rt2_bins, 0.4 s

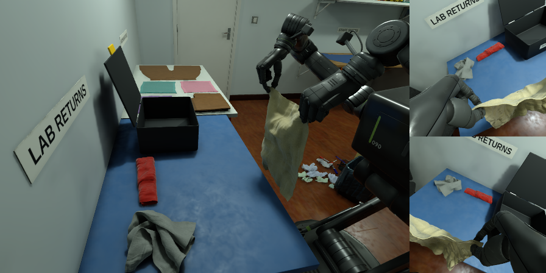R 447 -232 329, -13 28 -95, 99 0 -14, 0, tips 15 41 123, 16 55 124, 6 45 63, -10 43 56, -22 42 51. L 448 -3 328, -14 -24 -96, -99 0 14, 0, tips 16 -40 124, 17 -53 125, 7 -45 63, -10 -43 56, -22 -42 51. Base. Camera 828 437 577, -19 -82 -53, -98 19 5

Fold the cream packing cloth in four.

0 115 130 106 128 135 128 255 128 128 128 128 128 128 128 128 128 128 128 128 128 128 128 114 133 107 128 135 127 255 128 128 128 128 128 128 128 128 128 128 128 128 128 128 128 128 128 128
